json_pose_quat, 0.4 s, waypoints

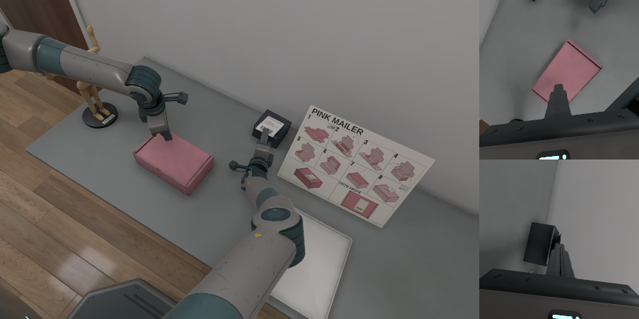R 901 -129 101, 95 27 -17, 16 4 99, 0. L 638 120 183, 17 -1 -99, -71 -69 -12, 0. Base. Camera 239 -290 918, 51 19 -84, 48 -87 10
{"right": {"position": [0.901, -0.129, 0.101], "rotation": [0.386, 0.461, 0.610, 0.516], "gripper": 0.000}, "left": {"position": [0.638, 0.120, 0.183], "rotation": [0.031, -0.916, 0.392, -0.079], "gripper": 0.000}, "base": [0.000, 0.000, 0.000]}

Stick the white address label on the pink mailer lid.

{"right": {"position": [0.895, -0.130, 0.138], "rotation": [0.384, 0.459, 0.613, 0.516]}}
